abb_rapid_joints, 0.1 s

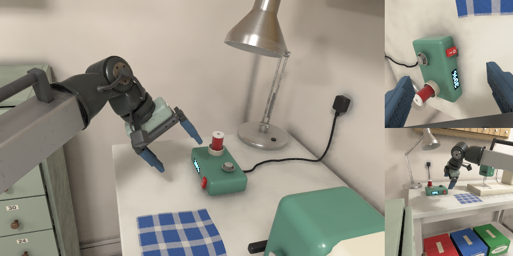R joints -3 101 157 185 -28 -75 -41, 972 -53 984, 44 -43 -79, -56 56 -62, 94. Camera 506 -312 1336, 79 39 -48, 48 -88 8
MoveAbsJ [-2.9,100.6,157.1,184.9,-28.2,-74.8,-41.1], vmax, fine, tool0;
g_MoveTo 93.6;

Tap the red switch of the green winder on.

Stop;
